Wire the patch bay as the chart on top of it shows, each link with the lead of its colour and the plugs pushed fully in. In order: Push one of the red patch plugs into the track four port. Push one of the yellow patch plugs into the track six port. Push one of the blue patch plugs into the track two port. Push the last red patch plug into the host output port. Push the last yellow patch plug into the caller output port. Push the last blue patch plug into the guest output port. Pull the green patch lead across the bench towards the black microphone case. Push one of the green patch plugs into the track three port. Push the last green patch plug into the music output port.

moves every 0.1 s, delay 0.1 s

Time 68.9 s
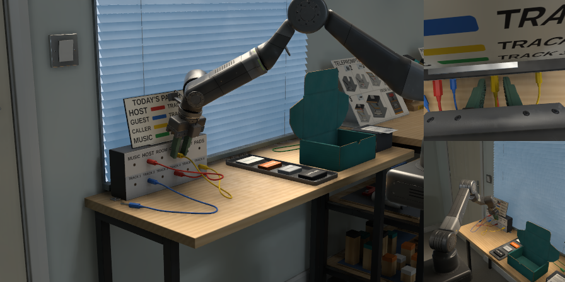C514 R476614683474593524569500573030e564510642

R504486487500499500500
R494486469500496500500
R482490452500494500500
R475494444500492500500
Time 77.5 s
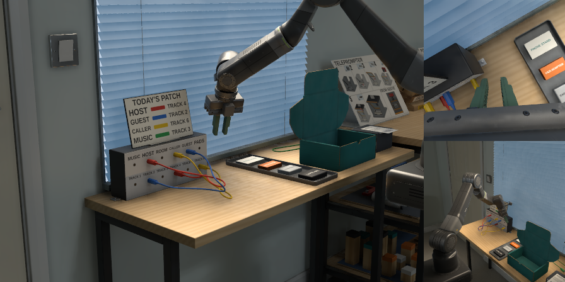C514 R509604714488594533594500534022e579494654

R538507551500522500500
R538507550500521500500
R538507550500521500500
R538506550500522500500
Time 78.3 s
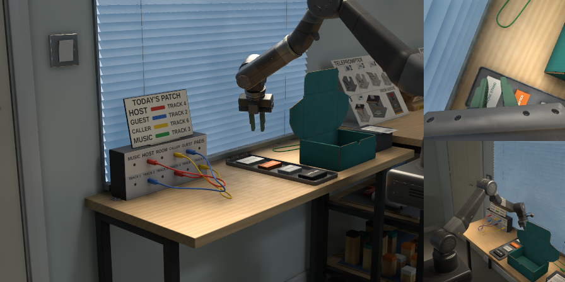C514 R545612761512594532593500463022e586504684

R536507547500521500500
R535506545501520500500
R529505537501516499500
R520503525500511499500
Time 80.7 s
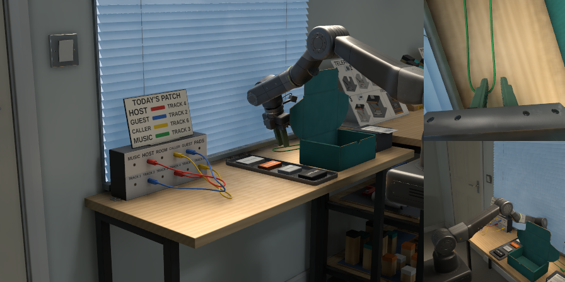C514 R568636789526595517553500416022e591536709

R502505500
hold
hold
hold
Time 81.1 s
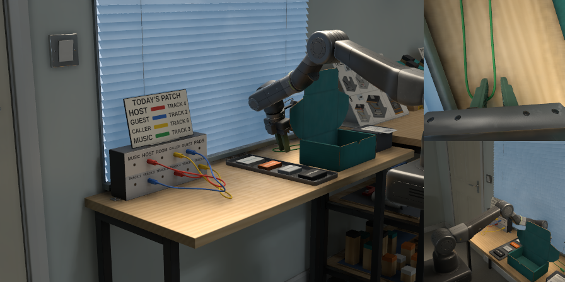C514 R569638790526595517554500416022e591537709

hold
hold
hold
R501494499
R501487499
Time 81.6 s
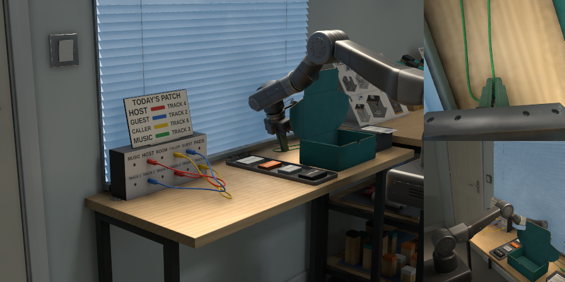C514 R569638790526595517554500416003e591537709

R500475499
R500463498500499500500
R501451496501498499500
R502443495501498499500
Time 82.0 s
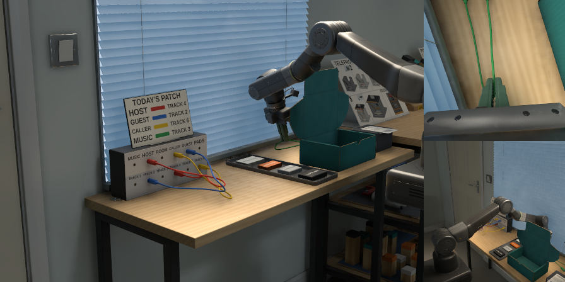C514 R569626789526595517555500416003e592530707

R501439494500497499500
R501439493500496499500
R501439492501494499500
R501440492501491499500
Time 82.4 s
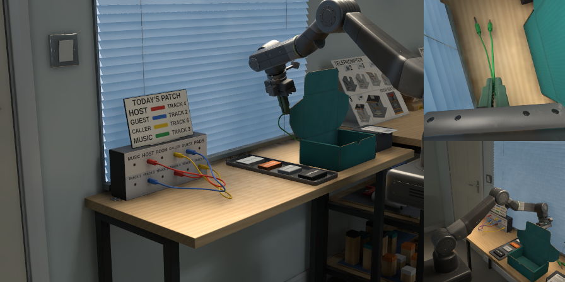C514 R569599787526594520559500420003e596514701

R500442492500489499500
R499445491500487499500
R498446490500484500500
R498445488500482500500
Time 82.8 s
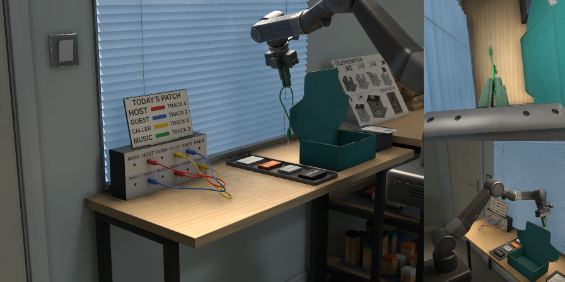C514 R569574783523594525573500432003e600499693

R498445488500481500500
R497448489500481500500
R497454490500483500500
R498461491500486500500
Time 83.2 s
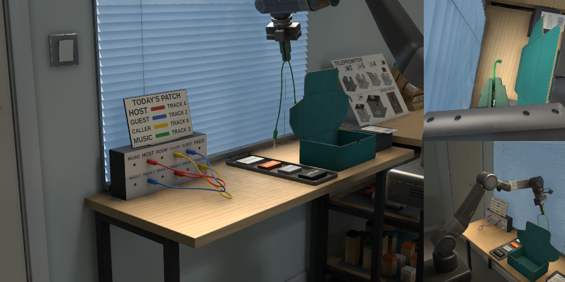C514 R567549778514594531591500458003e608485682

R499472494500490500500
R500483496500494500500
R500493498
hold
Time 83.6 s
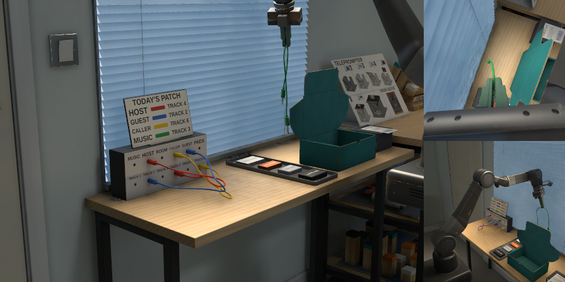C514 R567541776511594532595500468003e609482680

R501499499
hold
hold
hold
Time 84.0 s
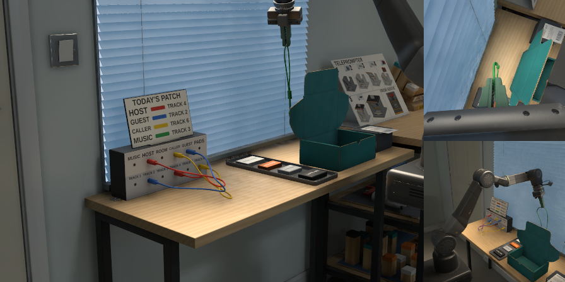C514 R567541776511594532595500468003e610482680

hold
hold
hold
hold
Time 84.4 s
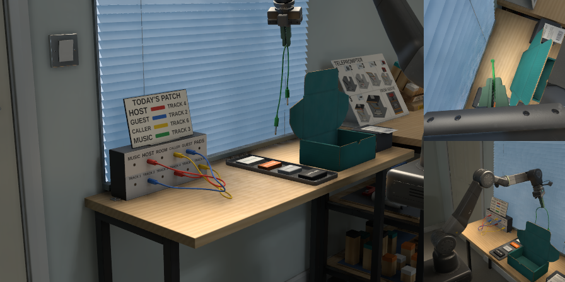C514 R567541776511594532595500468003e610482680

hold
hold
hold
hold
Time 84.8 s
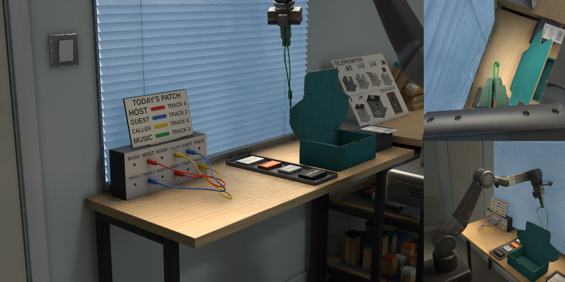C514 R567541776511594532595500468003e610482680

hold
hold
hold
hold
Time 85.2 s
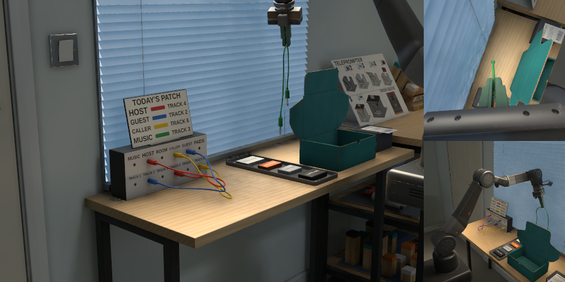C514 R567541776511594532595500468003e610482680

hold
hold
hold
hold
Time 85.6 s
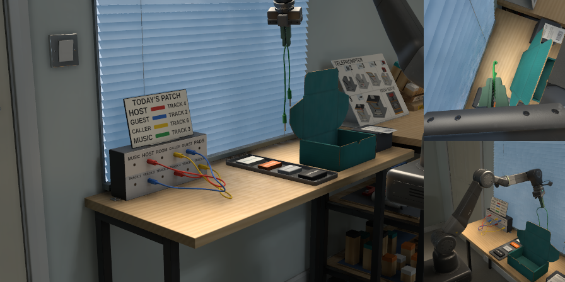C514 R567541776511594532595500468003e610482680

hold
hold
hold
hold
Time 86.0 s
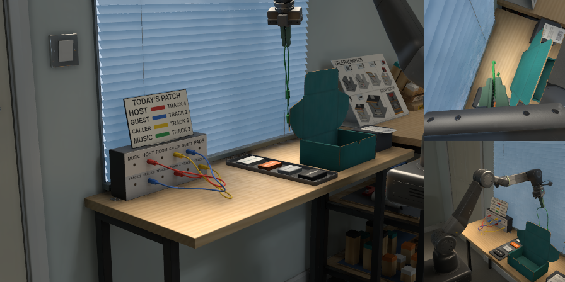C514 R567541776511594532595500468003e610482680

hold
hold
R498498497501499500500
R495498494
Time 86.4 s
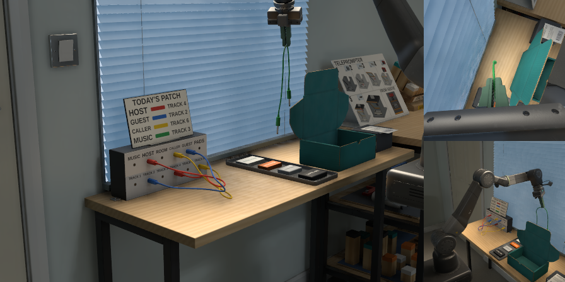C514 R566541776511594533595500468003e610482679

R491497489500498500500
R487497486
R483496483500498500500
R479496479500497500500
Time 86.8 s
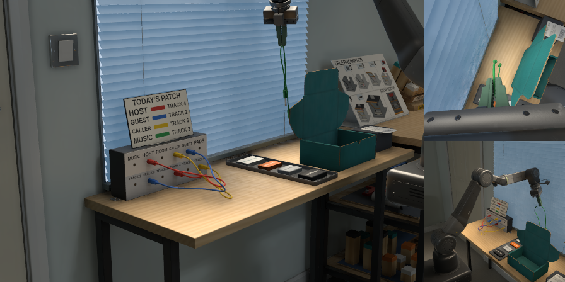C514 R562540772510594533596500470003e608481677

R475496474500496500500
R471496471500495500500
R467497467500495500500
R464497464500495500500
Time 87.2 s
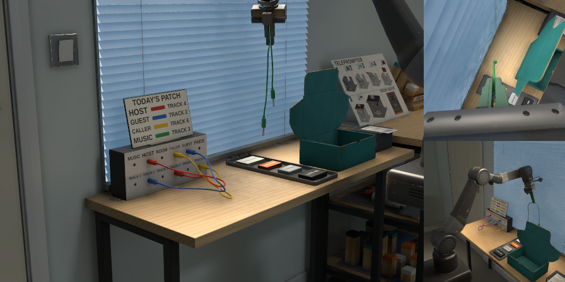C514 R549538760508594534597500477003e605480672

R462497462500495500500
R462499461500494501500
R463502462499495501500
R465505464499495500500
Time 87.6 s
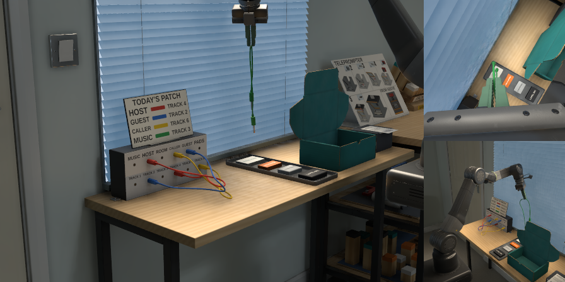C514 R530538742505594534599500486003e597481663

R468511467500496500500
R472514470500496500500
R477518472500497501500
R482523473500497501500
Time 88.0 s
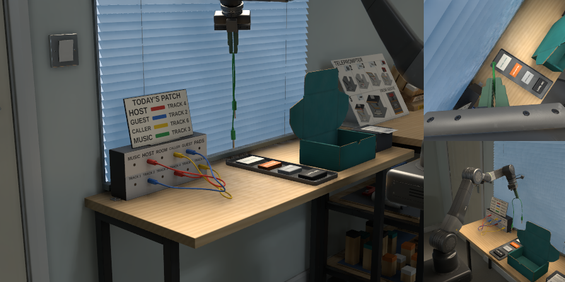C514 R516545729503594534600500491003e591484657

R489526475500497500500
R496529477499498500500
R503532478499498501500
R509535478499498501500
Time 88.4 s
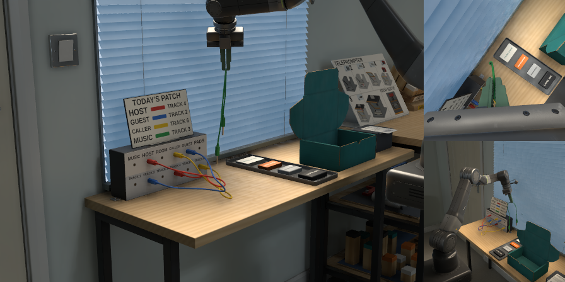C514 R513558718502594534600500495003e590483653

R515537478499498500500
R520538478499498500500
R524537477499497500500
R527537476499497500500
